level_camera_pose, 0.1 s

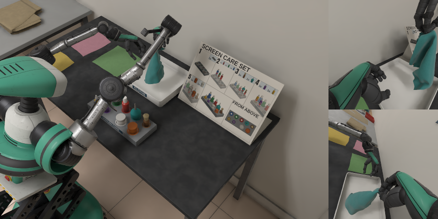R -17 860 1130, -2 100 7, -31 -7 95, 0, tips 15 44 122, 21 57 125, 4 55 124, -13 53 122, -28 55 109. L -124 1007 1252, 38 79 -48, -87 13 -47, 30, tips 15 -24 124, 21 -70 125, 4 -70 125, -12 -70 122, -28 -72 109. Base. Camera 1124, 1 75 66, 100 -1 0
R496715532498600507469493595000t500500500i500500500m500500500r500500500l500500500 L469752563538579452413513453030t500500500i500500500m500500500r500500500l500500500 B500500500

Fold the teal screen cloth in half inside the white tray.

Rt503513494i499490496m500498499 L469752563539579452413513452030i500501501r500499500
